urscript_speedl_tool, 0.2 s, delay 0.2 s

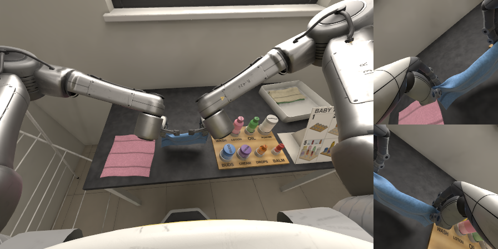R 82 547 371, 0 100 0, -3 0 100, 3, tips 18 45 132, 25 63 135, 6 64 135, -11 59 131. L -107 549 364, 0 100 0, 4 0 -100, 5, tips 18 -45 132, 24 -65 135, 7 -66 135, -11 -61 131. Base. Head -4 52. Camera 691, 0 79 61, 100 0 0

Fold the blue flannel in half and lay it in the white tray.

speedl(in_tool([0.001, 0.002, -0.002, 0.04, 0.00, 0.00]), a=5) # right
rq_move(255) # right
set_thumb([0.000, 0.000, 0.000]) # right
set_index([0.000, 0.000, 0.000]) # right
set_middle([0.000, 0.000, 0.000]) # right
set_ring([0.000, 0.000, 0.000]) # right
speedl(in_tool([0.000, 0.000, -0.003, 0.00, 0.00, 0.00]), a=5) # left
rq_move(255) # left
set_thumb([0.000, 0.000, 0.000]) # left
set_index([0.000, 0.000, 0.000]) # left
set_middle([0.000, 0.000, 0.000]) # left
set_ring([0.000, 0.000, 0.000]) # left
set_base([0.000, 0.000, 0.00])
set_head([0.00, 0.00])
